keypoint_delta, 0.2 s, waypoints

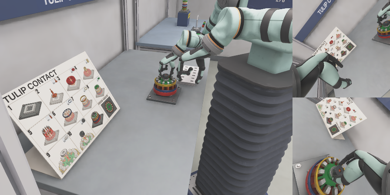R 101 449 972, 0 100 2, -99 0 -11, 21, tips 13 17 104, 14 62 106, 5 38 53. L 134 289 598, 0 100 0, 95 0 -32, 25, tips 13 -13 104, 13 -66 106, 5 -36 62. Base. Camera 563, 0 51 86, 100 -1 0

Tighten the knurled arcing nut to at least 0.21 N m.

R500500502498499518504500476t500498500i499501500m500498506 L499501500505499498496499501t500499500i500501500m500500500 B500500500
